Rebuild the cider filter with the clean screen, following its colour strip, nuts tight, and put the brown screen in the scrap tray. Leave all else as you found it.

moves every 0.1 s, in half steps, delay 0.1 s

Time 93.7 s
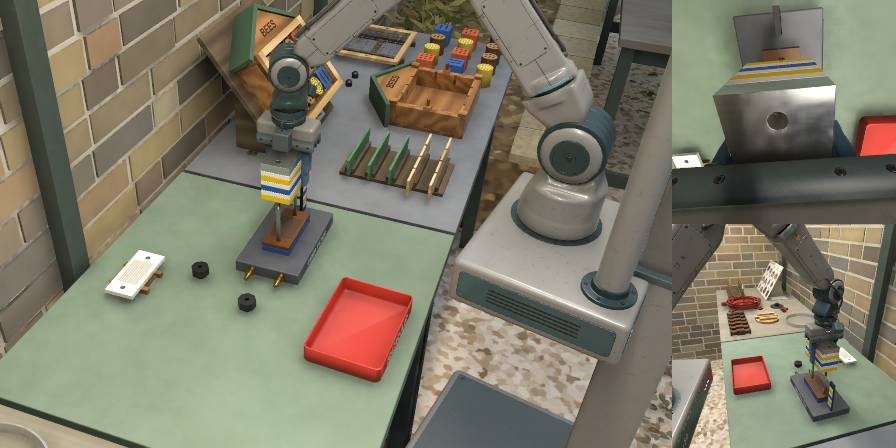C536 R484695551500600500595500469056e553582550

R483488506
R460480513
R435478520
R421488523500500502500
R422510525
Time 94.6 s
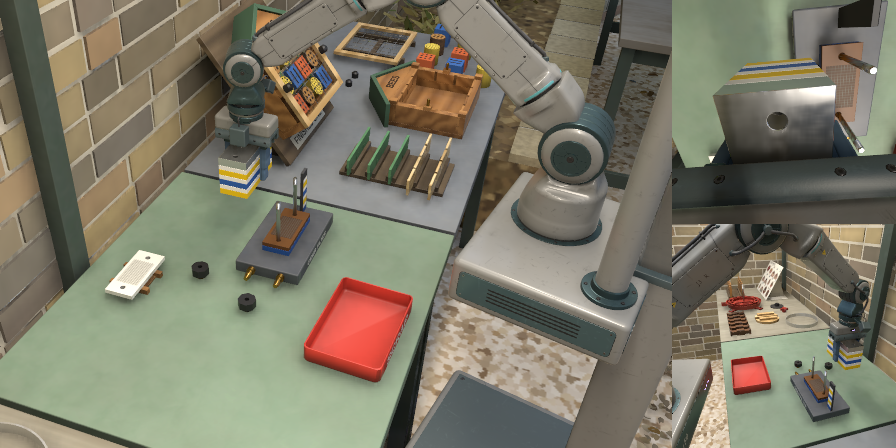C536 R463699558500600500595500469056e539597554

R462606512
R468600511
R475590507
R484570503
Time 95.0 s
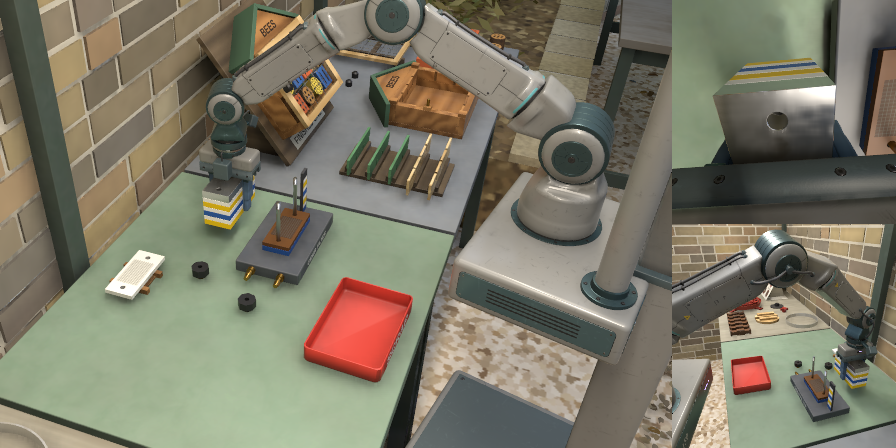C536 R454723561500600500595500469056e527618556

R494550501
R498528502
R502518502
R500506500
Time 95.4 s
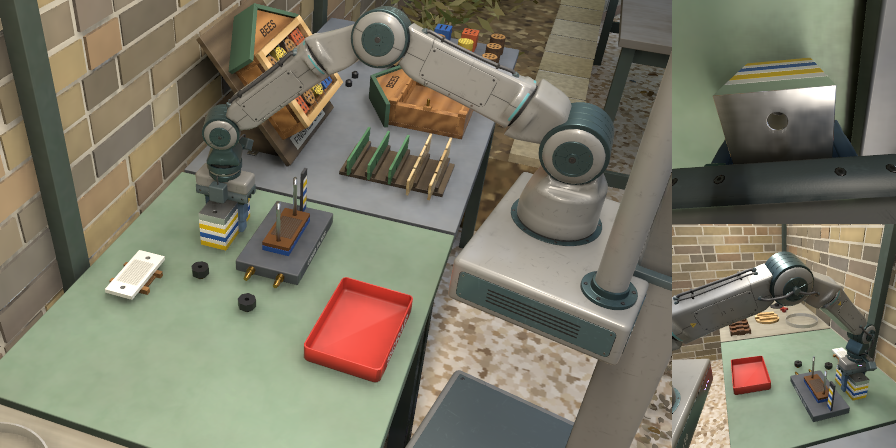C536 R452733561500600500595500469056e524624556

hold
hold
R502506500500500500519
hold
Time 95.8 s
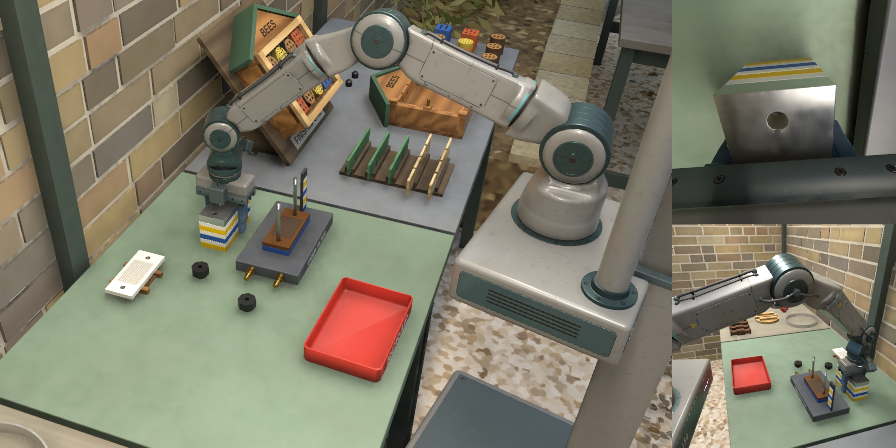C536 R452734561500600500595500470061e524624556

hold
hold
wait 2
R500478500
R500454500
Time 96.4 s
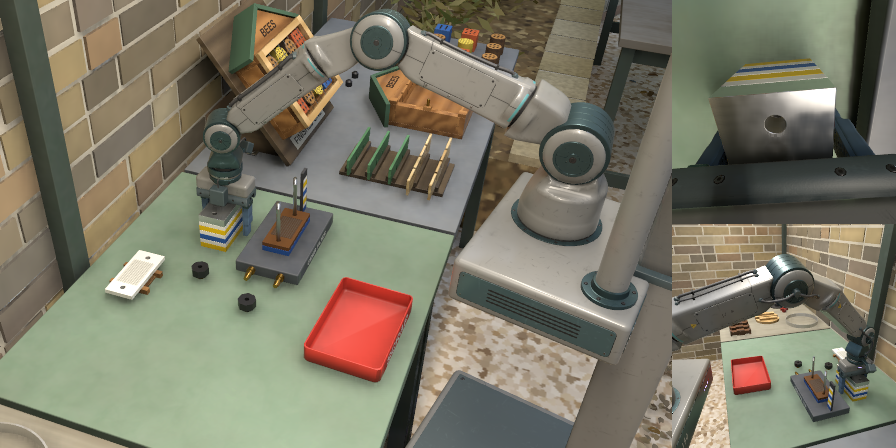C536 R453734561500600500595500470075e524624556

R500424500
R500408500
R500394500
R502390500
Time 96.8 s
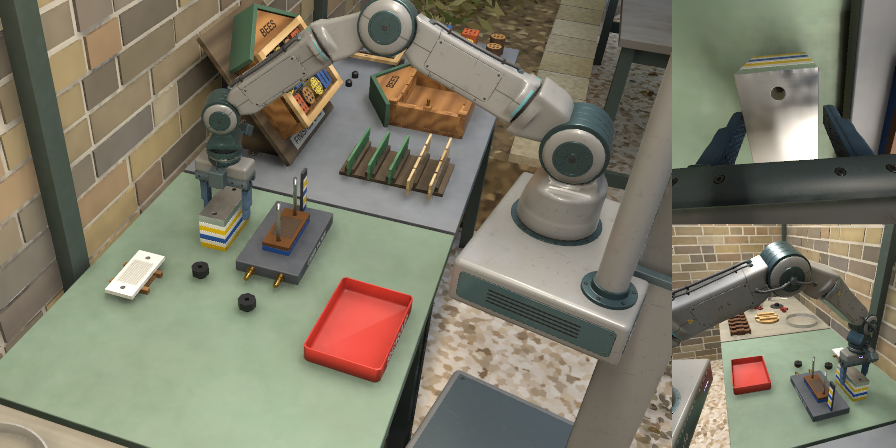C536 R452719561500600500595500469075e529613555

R506394499
R513404495
R532422489
R553440482
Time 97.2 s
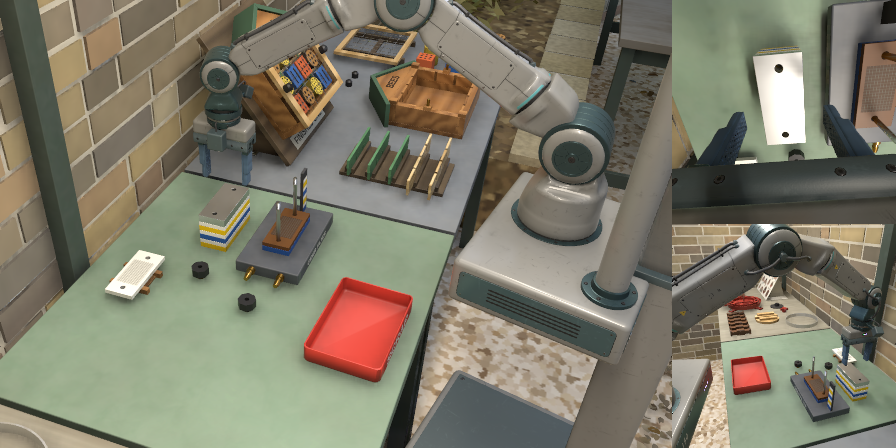C536 R454698560499600500595501469075e536601554

R580462474
R601478468
R605492467
R594498471
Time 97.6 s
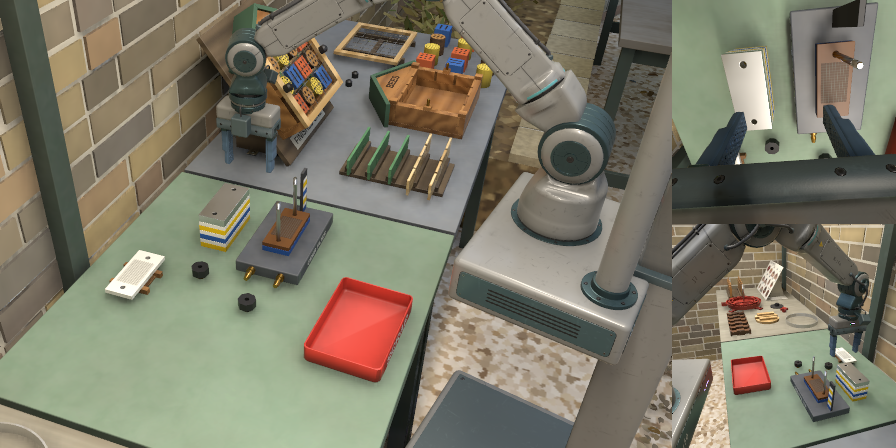C536 R471691555499600500595501469075e549586552

R571506479
R550512485
R527522492
R510528498
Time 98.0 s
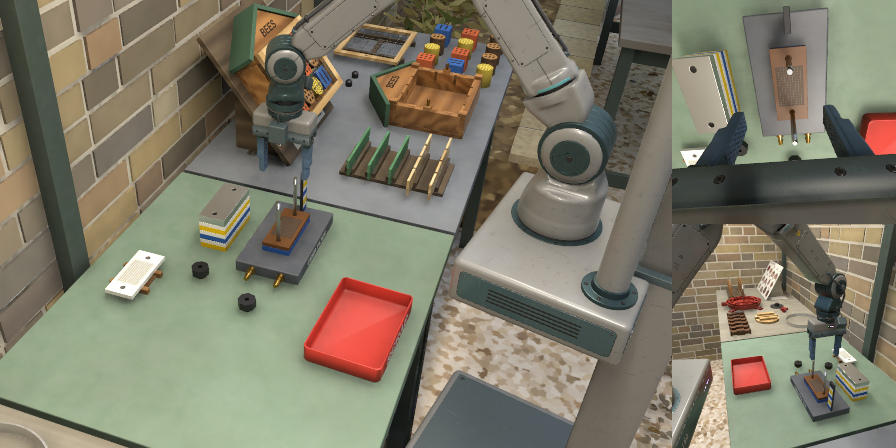C536 R484693551499600500595501469075e554581550

R502522500
hold
hold
R500500500
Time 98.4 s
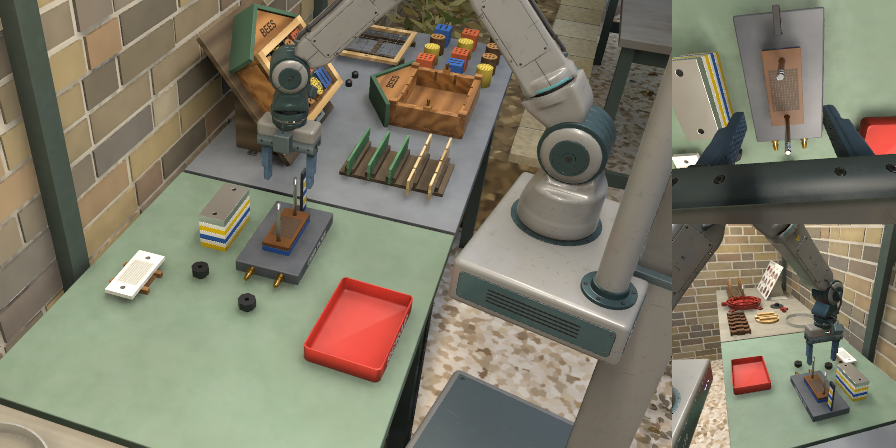C536 R485696550500600500595500469075e553582550

hold
R500510500
R500526500
R500548500
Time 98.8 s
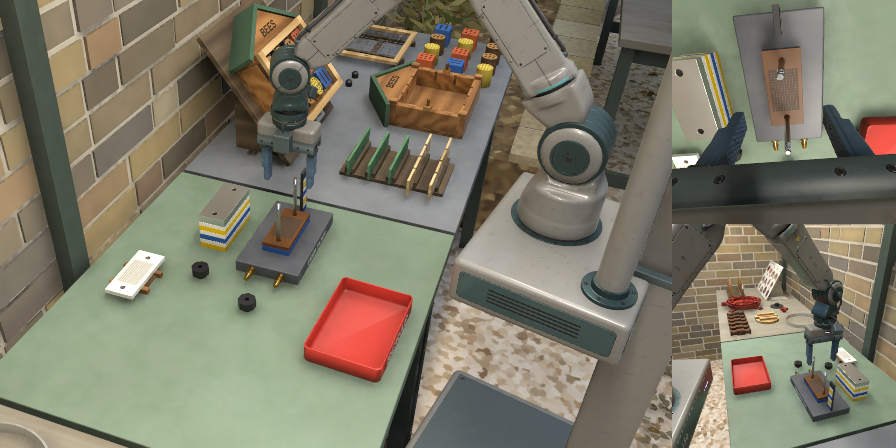C536 R485697550500600500595500469075e552583551

R498566500
R500576498
R500580500
R500572500
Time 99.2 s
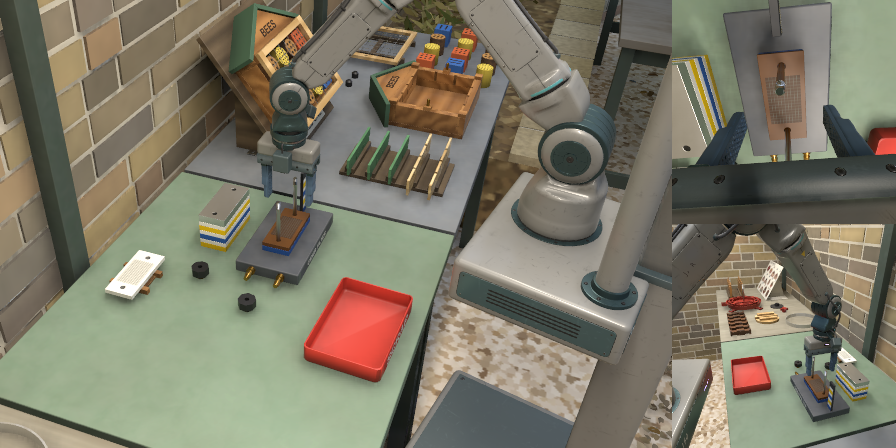C536 R484709550500600500595500469075e547588552

R500558500
R500542500
R500530500
R500518500
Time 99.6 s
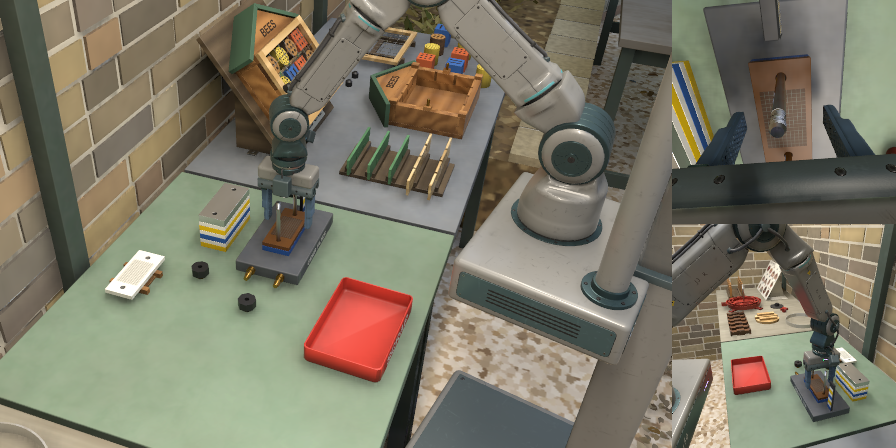C536 R484721550500600500595500469075e541594553

hold
hold
hold
R500500500500500500460
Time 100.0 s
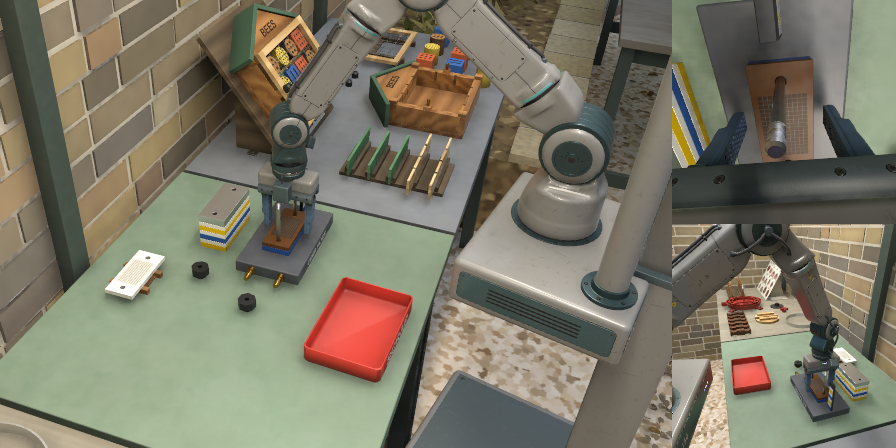C536 R484723550500600500595500469075e539596553

R500500500500500500460
R500500500500500500460
R500498500500500500490
R500498500500500500490
R500500500500500500490
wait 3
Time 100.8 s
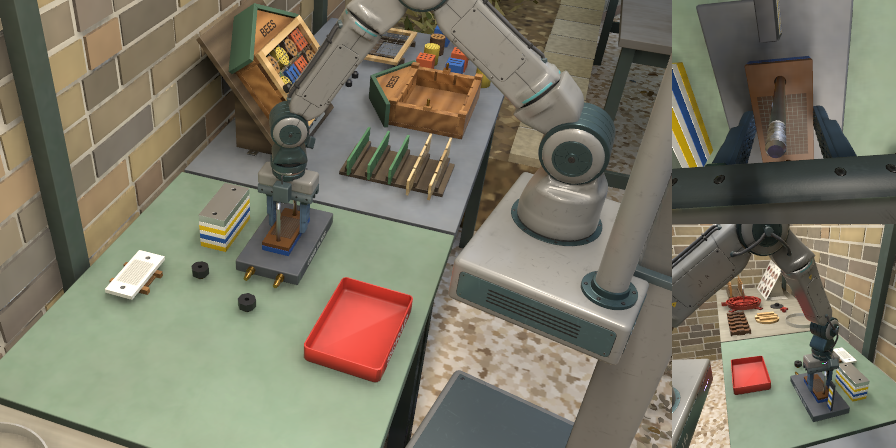C536 R484724550500600500595500469055e539596553

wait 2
R502484502
R502464502
R500436500
R500418500
R500408500
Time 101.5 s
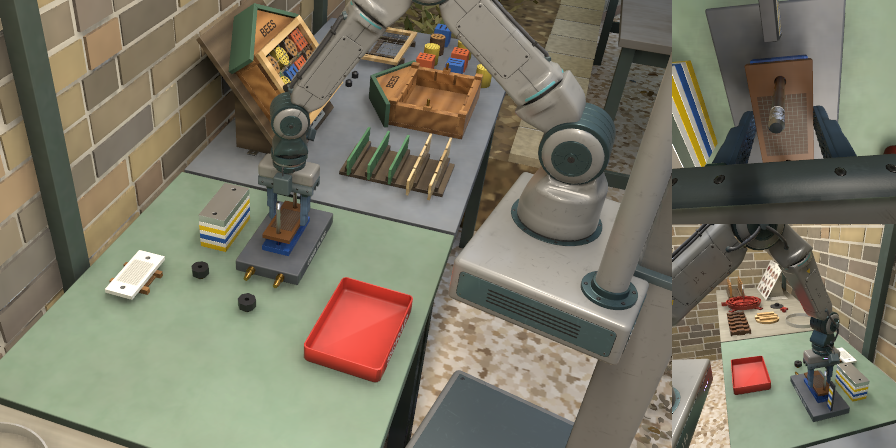C536 R485717551500600500595500469055e543592552

R502408500
R500424500
R500446500
R500472500
